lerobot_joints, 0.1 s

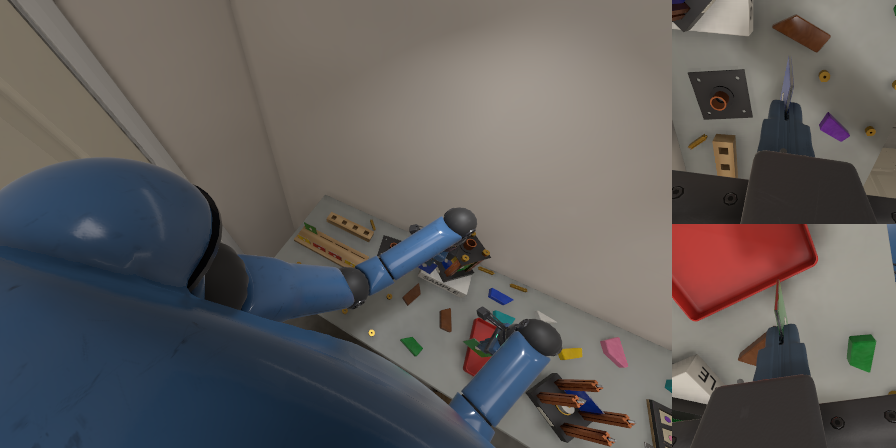R joints 19 -4 110 0 -106 85, 388 -322 157, 0 0 -100, -97 25 0, 2. L joints -33 30 81 0 -112 -62, 521 -66 259, 0 0 -100, -100 9 0, 2. Torso joints 831. Base. Camera 92 39 945, 48 28 -83, 51 -86 0
{"right_j1.pos": 19.3, "right_j2.pos": -4.3, "right_j3.pos": 109.9, "right_j4.pos": -0.1, "right_j5.pos": -105.6, "right_j6.pos": 84.9, "right_grip.pos": 2, "left_j1.pos": -32.8, "left_j2.pos": 30.3, "left_j3.pos": 81.1, "left_j4.pos": -0.2, "left_j5.pos": -111.6, "left_j6.pos": -62.4, "left_grip.pos": 2, "t1.pos": 831.0, "forward.pos": 0.0, "left.pos": 0.0, "turn_left.pos": 0.0}

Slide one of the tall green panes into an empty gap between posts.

{"right_j1.pos": 19.5, "right_j2.pos": -4.5, "right_j3.pos": 110.1, "right_j4.pos": 0.0, "right_j5.pos": -105.6, "right_j6.pos": 84.7, "right_grip.pos": 0, "left_j1.pos": -33.0, "left_j2.pos": 30.2, "left_j3.pos": 81.4, "left_j4.pos": -0.2, "left_j5.pos": -111.8, "left_j6.pos": -62.2, "left_grip.pos": 1, "t1.pos": 831.0, "forward.pos": -1.7, "left.pos": -48.9, "turn_left.pos": -5.2}
